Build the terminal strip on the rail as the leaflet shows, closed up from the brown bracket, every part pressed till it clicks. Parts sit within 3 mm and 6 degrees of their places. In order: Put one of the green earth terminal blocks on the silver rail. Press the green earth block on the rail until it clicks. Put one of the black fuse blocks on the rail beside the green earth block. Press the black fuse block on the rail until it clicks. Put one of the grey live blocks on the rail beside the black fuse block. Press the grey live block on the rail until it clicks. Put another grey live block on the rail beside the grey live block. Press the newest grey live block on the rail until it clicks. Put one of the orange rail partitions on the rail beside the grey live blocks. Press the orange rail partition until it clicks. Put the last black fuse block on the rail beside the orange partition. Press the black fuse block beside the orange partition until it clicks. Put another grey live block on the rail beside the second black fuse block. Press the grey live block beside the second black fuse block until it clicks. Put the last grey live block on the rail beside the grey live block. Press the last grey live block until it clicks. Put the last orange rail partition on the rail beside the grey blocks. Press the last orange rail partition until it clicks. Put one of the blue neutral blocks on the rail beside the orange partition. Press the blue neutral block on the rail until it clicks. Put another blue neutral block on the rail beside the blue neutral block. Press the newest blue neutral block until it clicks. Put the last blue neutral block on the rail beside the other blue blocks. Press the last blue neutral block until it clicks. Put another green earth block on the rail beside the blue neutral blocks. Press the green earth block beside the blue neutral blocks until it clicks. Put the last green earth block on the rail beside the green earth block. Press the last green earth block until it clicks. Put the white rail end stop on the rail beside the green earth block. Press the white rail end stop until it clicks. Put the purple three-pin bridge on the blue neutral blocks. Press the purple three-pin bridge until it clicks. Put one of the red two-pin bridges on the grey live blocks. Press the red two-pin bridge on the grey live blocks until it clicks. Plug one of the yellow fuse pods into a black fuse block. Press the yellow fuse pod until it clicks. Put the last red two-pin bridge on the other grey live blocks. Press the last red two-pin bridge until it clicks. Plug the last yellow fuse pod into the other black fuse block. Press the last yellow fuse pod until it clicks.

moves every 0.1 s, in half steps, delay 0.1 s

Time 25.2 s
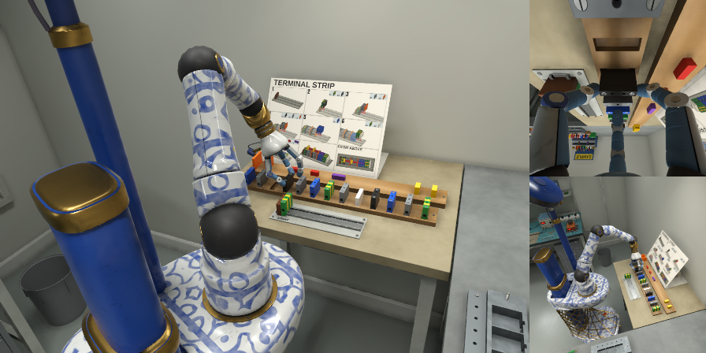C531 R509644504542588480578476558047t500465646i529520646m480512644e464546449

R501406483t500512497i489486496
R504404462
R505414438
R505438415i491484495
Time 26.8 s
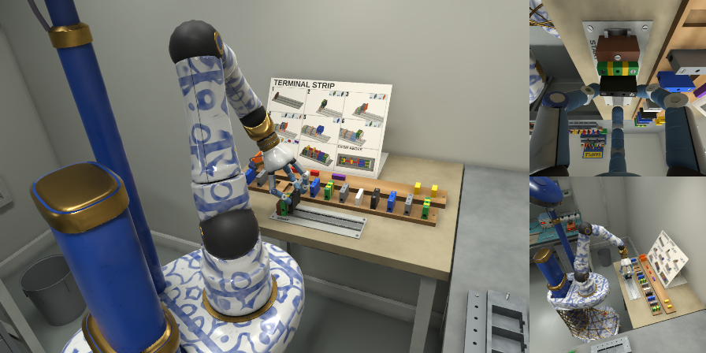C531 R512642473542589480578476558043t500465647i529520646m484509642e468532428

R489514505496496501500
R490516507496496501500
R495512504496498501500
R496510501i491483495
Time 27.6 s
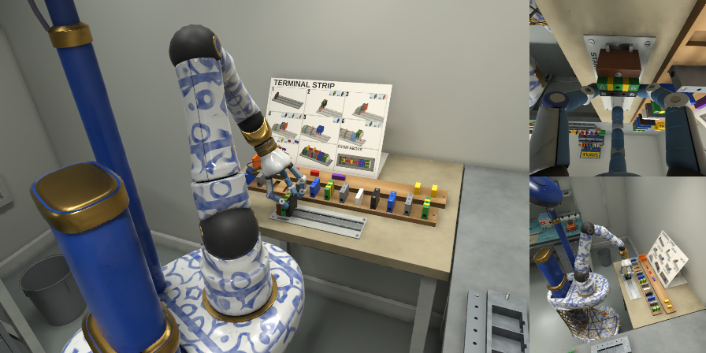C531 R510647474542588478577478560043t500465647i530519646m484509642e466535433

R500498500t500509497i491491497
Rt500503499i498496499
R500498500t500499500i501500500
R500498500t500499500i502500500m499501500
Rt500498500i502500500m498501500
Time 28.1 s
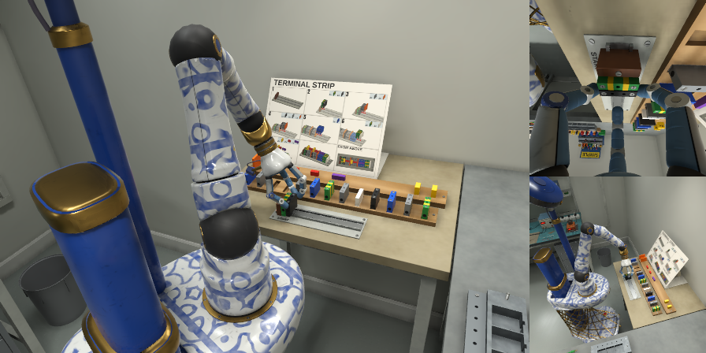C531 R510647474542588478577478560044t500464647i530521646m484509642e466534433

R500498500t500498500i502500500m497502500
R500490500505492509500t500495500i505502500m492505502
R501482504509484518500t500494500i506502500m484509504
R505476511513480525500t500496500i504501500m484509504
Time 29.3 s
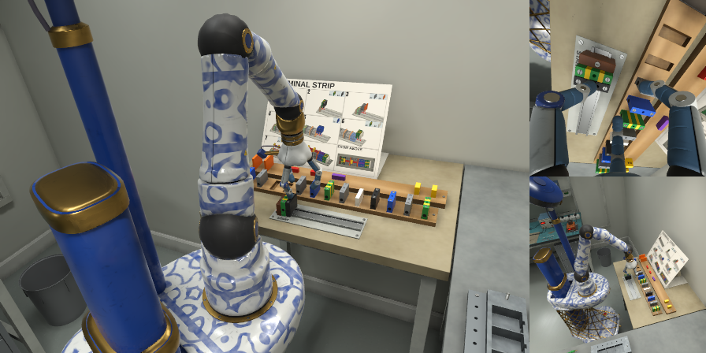C531 R514645484505600506559492580068t500458646i537522647m464521646e482530425

R498528501
R501528502
Rt500497503
Rt500496503
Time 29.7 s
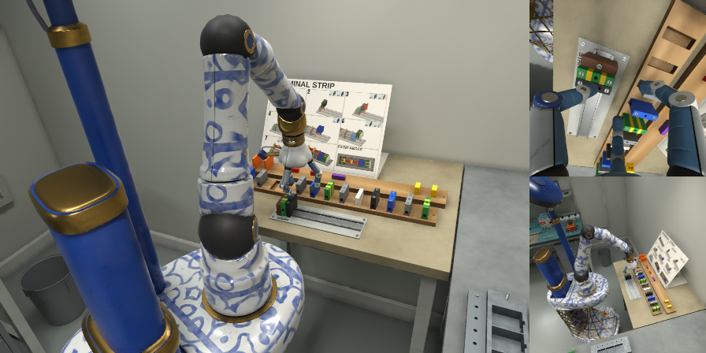C531 R513645483504600504559494580067t500460644i537522647m464521646e483531426

Rt500495504
R501520504504502493500t500492504i503501500m497502500
R499492502502508485500t500486503i506503500m493504500
R498468507497516476500t500485503i506503500
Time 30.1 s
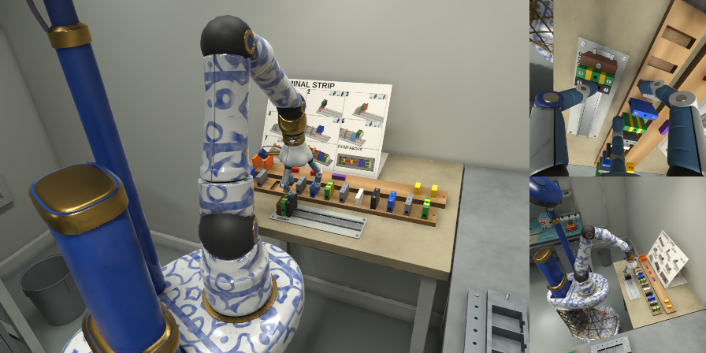C531 R514645484504600503560495580069t500459646i538522647m463522646e483531426

R506466527495522468500t500487501
R519482551491526467500t500500499e459522553
R525500564489526468500t500505498
R521504560487526470500
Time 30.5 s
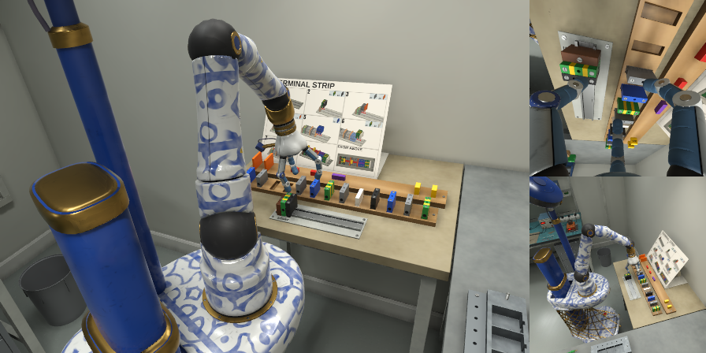C531 R516640491524597495571486569085t500446648i543524647m457525646e476533430

R515510544487526470500
R508516527490524472500
R501512512494514481500
hold
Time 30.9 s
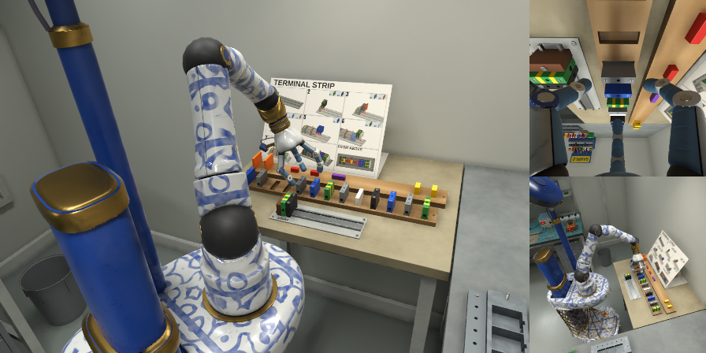C531 R519642499541589481578476557083t500450646i543525647m457525646e467544447

hold
hold
R500514500t500503500i498499500m503499500
R500528500498500499500t500508500i493496500m507496500
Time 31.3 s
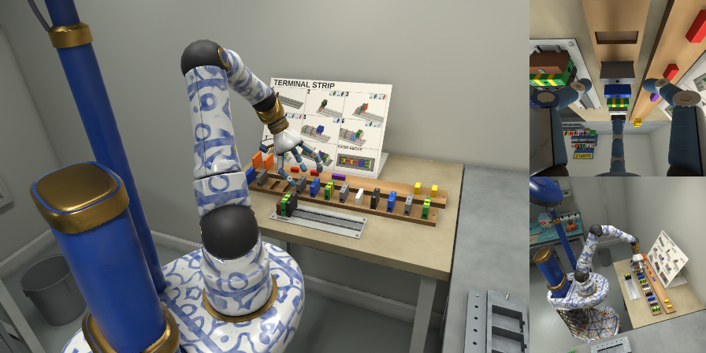C531 R519642499542589481578475557083t500450646i543525647m457525646e467544447

R500526500t500512500i490494500m510494500
R500516500t500512500i490494500m510494500
Rt500512500i490494500m510494500
Rt500512500i489494500m510494500
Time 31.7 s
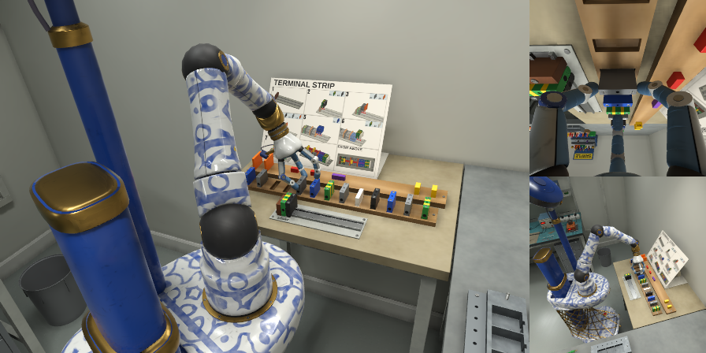C531 R519647499543588480578475557060t500463647i533519647m467519646e467547450

R500500500t500498500i501500500m510494500
R500498500t500502499i498497499m501499500
R502484499t500507498i492493497m503498498
R499462498t500513497i486491496m507496497
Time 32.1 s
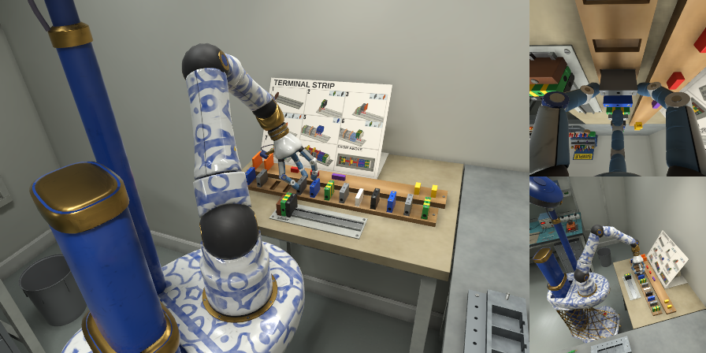C531 R519647499543588480578476557053t500464647i532520647m475514646e467547450

R498438494t500514496i484489494m510494495
R498422486i486487495
R494418466t500513496i487485495m505497498
R491428446i488483495m502499500
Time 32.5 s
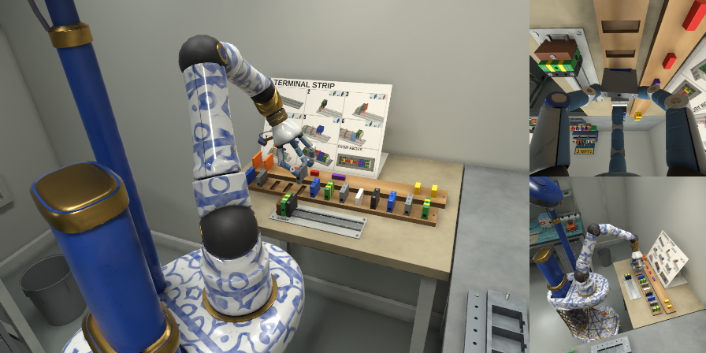C531 R519633496542588480578475557042t500467647i528523646m484509642e467541443

R488450429500500500500
R488472416
R488506416i489483495
R489538426
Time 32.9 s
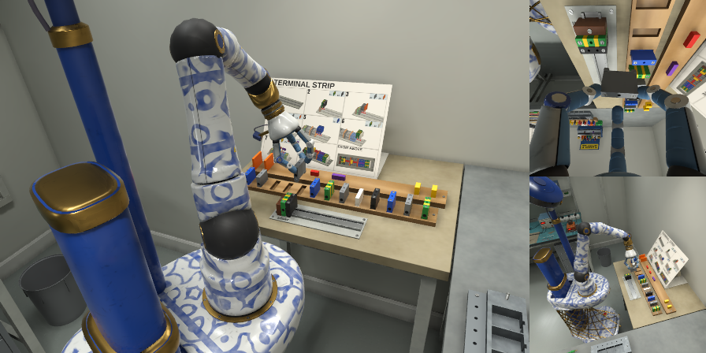C531 R516624481542589481578475557041t500467647i528522646m485508642e469531427

R494564450i490482495
R496574472
R499566488
R499546496501500502500
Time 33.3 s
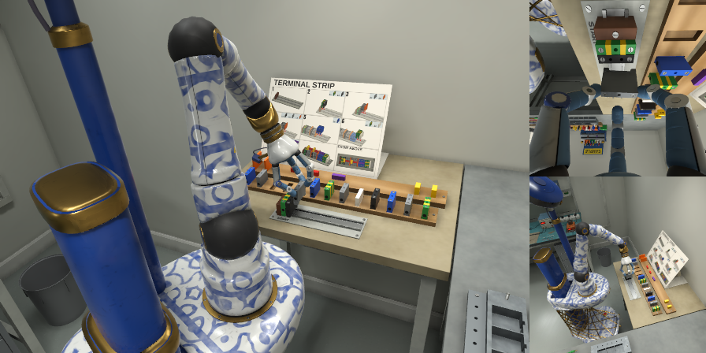C531 R515638472543588480578475557041t500467647i529522647m485508642e469530424

R499522498
hold
R500500500
Ri490481495
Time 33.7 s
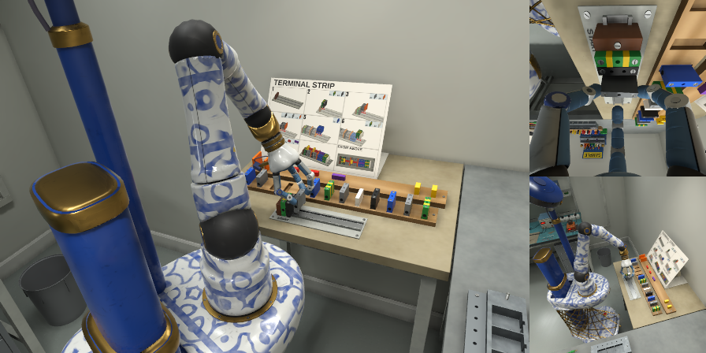C531 R515642471542589480578476557041t500467647i529522647m485508642e468532428

R498500501
R493506504498496501500
R487514506494494500500
R489516505494494500500
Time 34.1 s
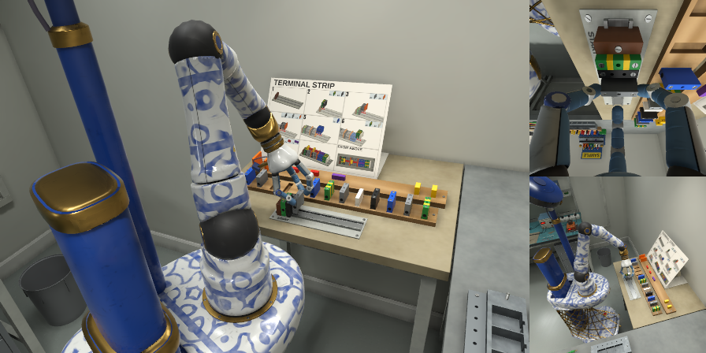C531 R514643472542589480577476559042t500466647i530521647m485508642e467532428

R492514502
R496512501
R498512501
hold
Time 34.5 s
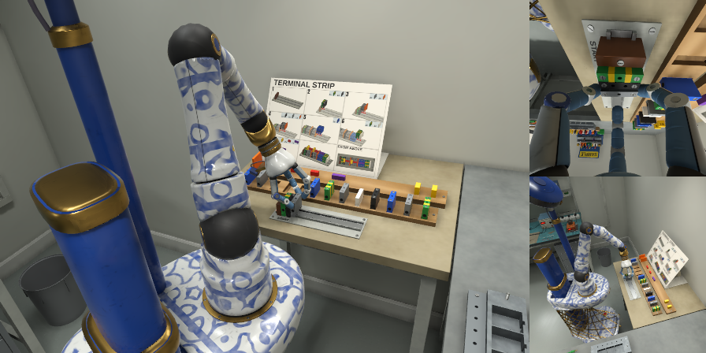C531 R513647473543588479576478561042t500466647i530521647m485508642e466534432

hold
hold
Rt500510497i489490496
R500498500t500503499i497495499
R500496500t500499500i501500500
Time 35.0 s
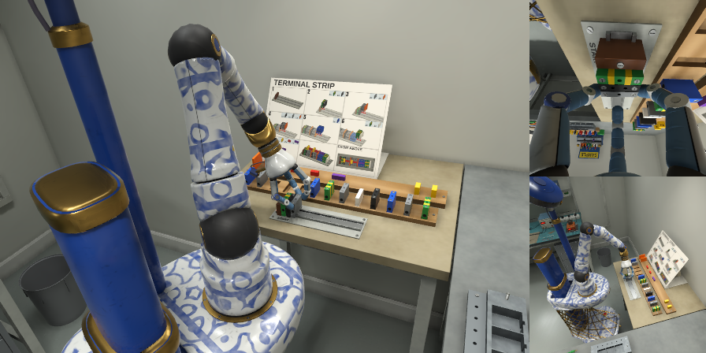C531 R513647473543588479576478561042t500466647i530522647m485508642e466534432

Rt500499500i502500500m499501500
Rt500498500i502500500m498501500
R498498501501498502500t500498500i502500500m497502500
R498492501505492509500t500495500i505501500m492505502
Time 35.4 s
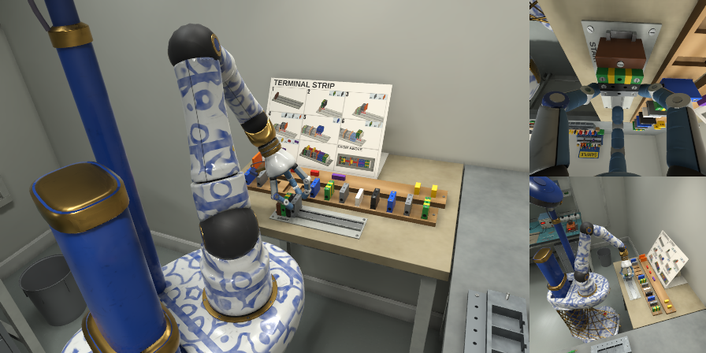C531 R513646473542588480576478561047t500463647i532523647m484509642e466534432

R501482502509486518500t500492500i508502500m483510504
R507474510512482526500t500495500i505500500m483510504
R512474521513478530500t500498500i502499500
R520486532515478529500i499498500m493504501
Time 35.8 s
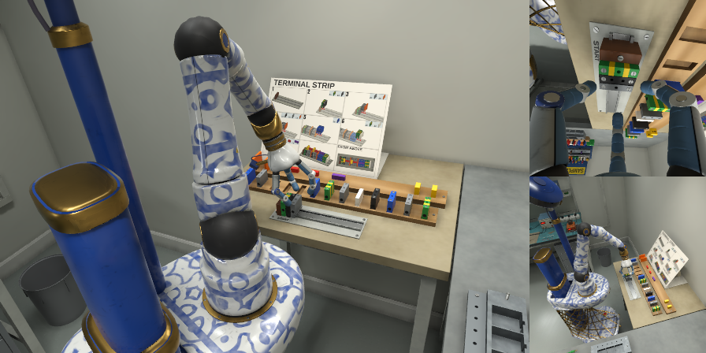C531 R513643474531594489571484568066t500457647i538523647m469518646e471530425

R523496537515478529500
R520504532515478531500i499499499
R512510521515478529500
R507520509509486518500
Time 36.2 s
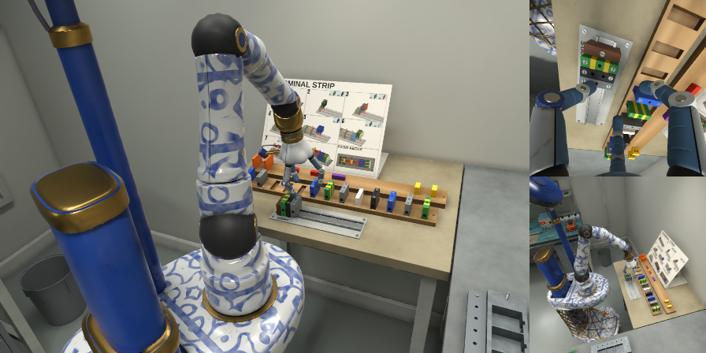C531 R517642482511599503562491578068t500457647i537522647m464521646e479530423

R501528502
R498528501
R500530500502500499500
R502528501
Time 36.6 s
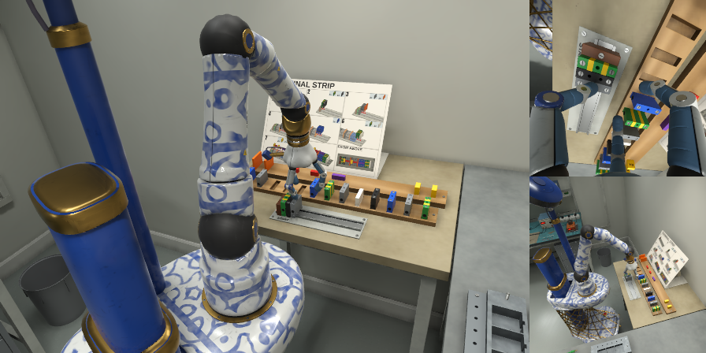C531 R517645482504600504559494580067t500460645i537522646m464521647e483531426

Rt500497502
Rt500496503
hold
R501520502t500492503i503501500m496502500
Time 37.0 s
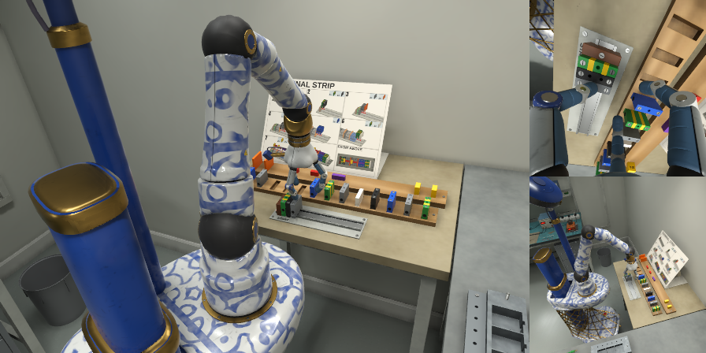C531 R517645482503600504559495581067t500460645i537522646m464521647e483531426

R505494503504502493500t500486503i506503500m493504500
R513468502503504489500t500485503i506503500m493504500
R540468503501512481500t500489501
R568484504495520474500t500500499e486508525
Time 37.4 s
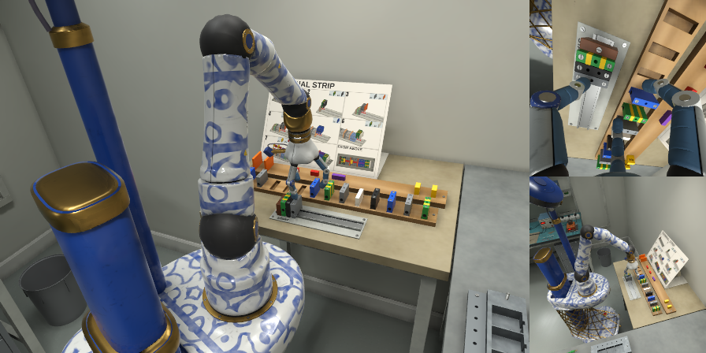C531 R519641482507600504561492579084t500446648i542524646m458524647e482531425

R585500507489526470500t500504499
R588500508487526470500t500505499
R587502506487526470500
R581506506487524470500
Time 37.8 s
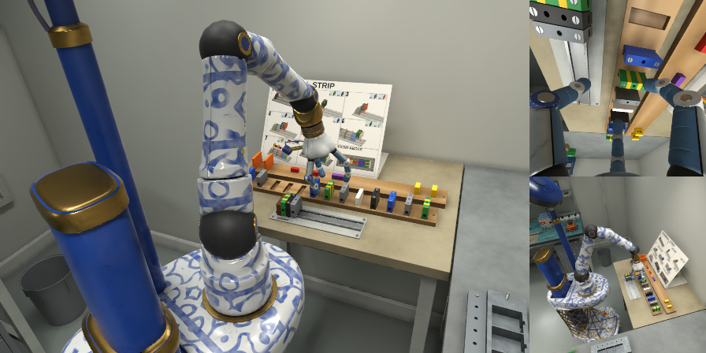C531 R537641483526596493572485568084t500449647i543525646m457525647e481534432

R560506506488522472500
R538506504491518476500
R520506503496510485500
R506502500498504494500
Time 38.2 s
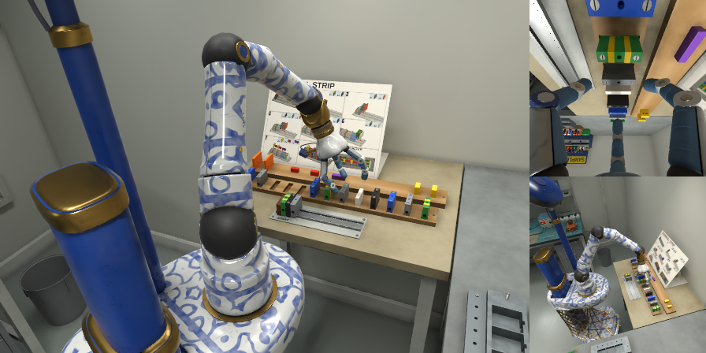C531 R549642484541589481578477558083t500450647i543525646m457525646e479541444

R502500499
hold
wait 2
R501516498499500498500t500506500i495497500m505497500
R501528498t500511500i490494500m510494500
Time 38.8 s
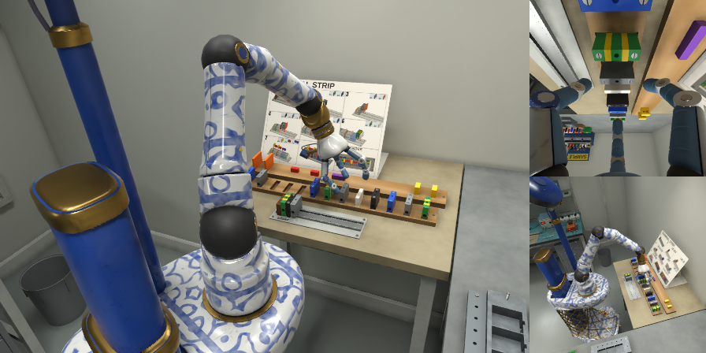C531 R549642484542589480578476558083t500450647i543525646m457525647e478543446

R501526498499500498500t500512500i489494500m510494500
R499518498499500498500t500512500i490494500m510494500
Rt500512500i490494500m510494500
R500502500t500499500i501500500m510494500
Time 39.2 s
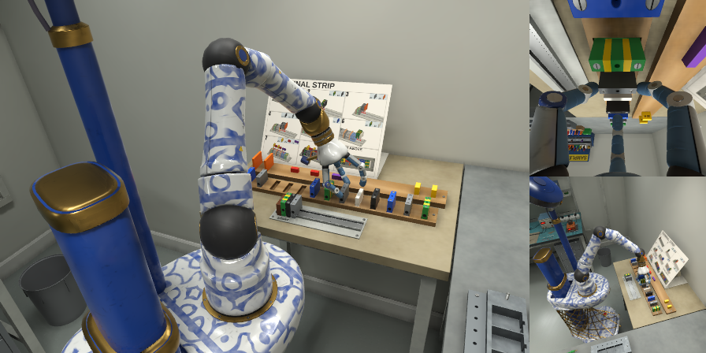C531 R550647484543588480578475558060t500462647i533519646m467519647e478545448

Rm510494500
R502498499t500506498i495495498m503499498
R500482500t500512497i488492497m505497497
R498462499t500516496i484490495m508496495
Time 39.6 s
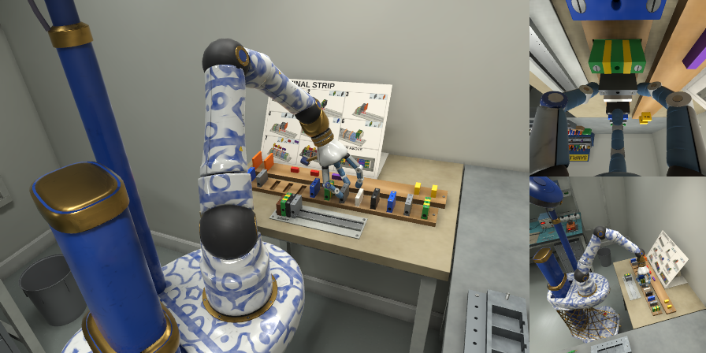C531 R550647484543588480578475558051t500463647i532520646m477513646e478545448

R486440494i485489495
R469430488t500512497i487487495m505497498
R445448476i489485496m501499500
R424474466i490484496
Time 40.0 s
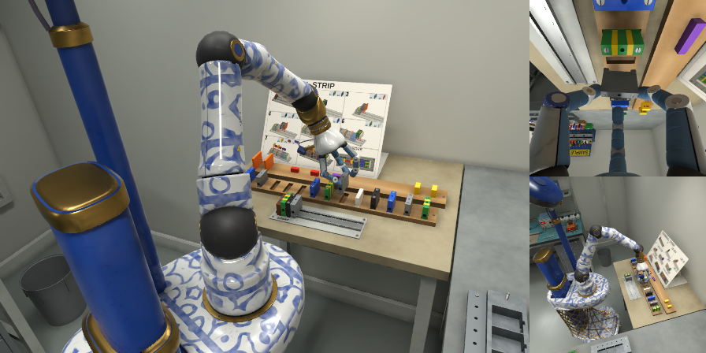C531 R546636482543588480578475558042t500467646i528523646m484509642e476539441

R414494460
R412508461499500502500
R419522463
R430534466i490484496
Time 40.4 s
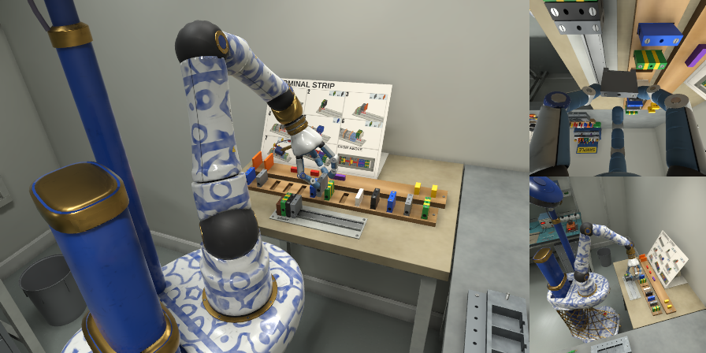C531 R529634475543588481578475558042t500466647i528522646m484509642e469532429

R454540478
R478536490i490483495
R493522498
R498508499
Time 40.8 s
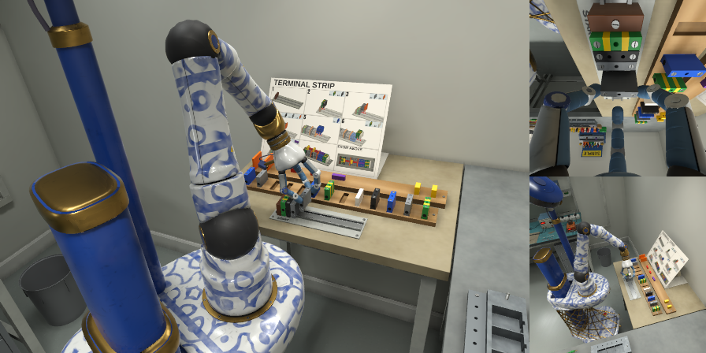C531 R519642470542588480578476558043t500466647i529521647m484509642e466532428

hold
hold
R494506502501498502500
R488514503501494504500
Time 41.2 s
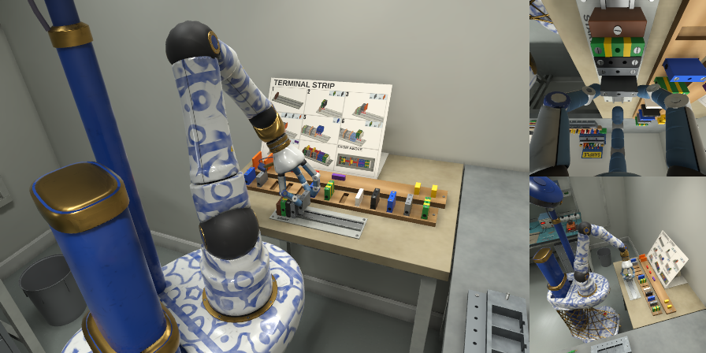C531 R518642470542589480578476558043t500466647i529521647m484509642e466532428

R490516503499494502500
R494514502
R496512501i490483495
R498512501
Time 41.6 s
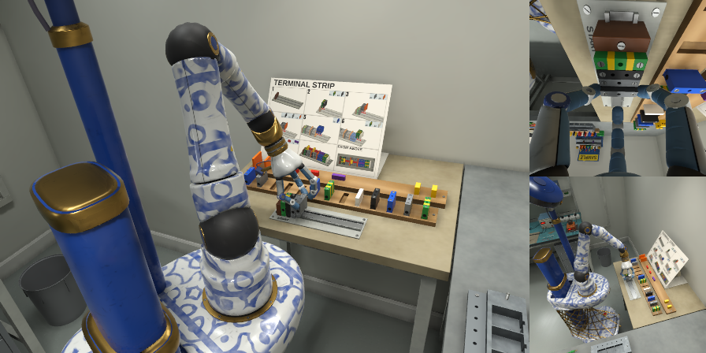C531 R516646471541589481576477560043t500466647i529521647m484509642e465533431

hold
hold
hold
Rt500509498i490491497
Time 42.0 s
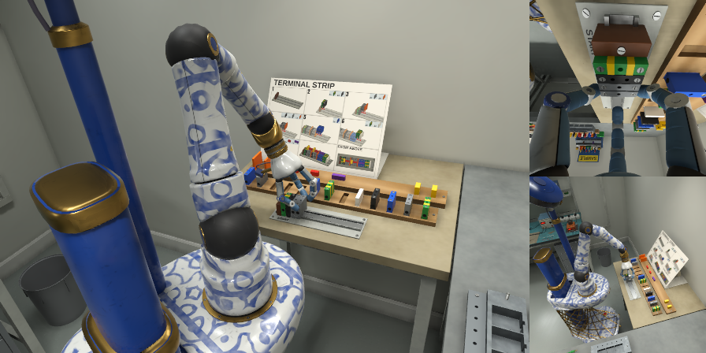C531 R516647471541589481576477560043t500466647i529521647m484509642e465534431

R500498500t500503499i497496499
Rt500499500i501500500
R500498500t500499500i502500500m499501500
Rt500498500i502500500m498501500
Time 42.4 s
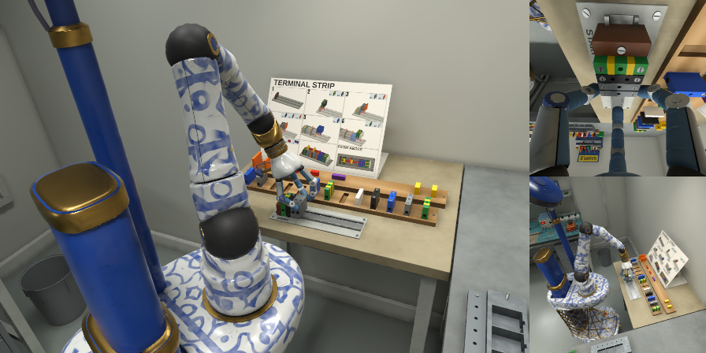C531 R516647471541589481576477560045t500464647i530522647m484509642e465534431

R500498500501498502500t500498500i502500500m497502500
R500490500505494509500t500495500i505501500m492505502
R501482502509488516500t500493500i508502500m484509503
R505476511510482522500t500496500i506500500m484509504
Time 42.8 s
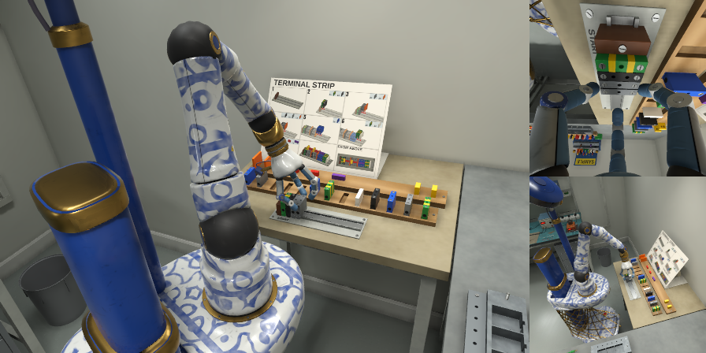C531 R516645471537592486575480563057t500459647i535523647m476514644e468531427

R510474522512478528500i502499500
R518484532513476530500i499498500m493504501
R521496538515476529500
R518506532515476529500
